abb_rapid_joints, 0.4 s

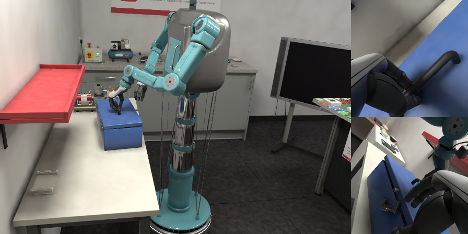R joints 9 55 -66 119 -6 -16 39, 268 -99 172, 22 30 -93, 54 76 37, 50, tips 15 14 124, 22 79 126, 4 79 125. L joints 30 11 -59 90 8 -80 55, 420 27 163, -15 1 -99, -99 6 15, 0, tips 15 -41 123, 21 -50 124, 5 -46 123. Torso joints 579. Base. Camera 650 1617 768, -31 -87 -37, -95 31 6
T_ROB_R: MoveAbsJ [8.7,54.7,-66.4,118.9,-6.1,-15.6,39.2], vmax, fine, tool0;
T_ROB_R: g_MoveTo 49.9;
T_ROB_R: Set_thumb [15.0,14.3,124.4];
T_ROB_R: Set_index [21.6,79.2,125.6];
T_ROB_R: Set_middle [3.9,79.3,125.1];
T_ROB_L: MoveAbsJ [29.9,10.9,-58.6,89.7,7.7,-79.7,54.8], vmax, fine, tool0;
T_ROB_L: g_MoveTo 0.0;
T_ROB_L: Set_thumb [15.4,-40.5,123.1];
T_ROB_L: Set_index [21.1,-49.9,124.4];
T_ROB_L: Set_middle [5.4,-46.3,122.7];
Set_torso [578.9];
Set_base [0.0,0.0,0.0];

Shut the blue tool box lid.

T_ROB_R: MoveAbsJ [8.8,54.7,-66.5,118.8,-6.0,-15.5,39.2], vmax, fine, tool0;
T_ROB_R: g_MoveTo 49.8;
T_ROB_R: Set_thumb [15.0,14.1,124.5];
T_ROB_R: Set_index [21.5,79.2,125.5];
T_ROB_R: Set_middle [4.0,79.0,125.0];
T_ROB_L: MoveAbsJ [30.0,10.5,-58.2,88.2,8.8,-79.3,54.1], vmax, fine, tool0;
T_ROB_L: Set_thumb [18.0,-67.0,110.4];
T_ROB_L: Set_index [19.5,-31.1,114.6];
T_ROB_L: Set_middle [5.2,-40.6,119.5];
Set_base [0.0,-0.1,0.0];
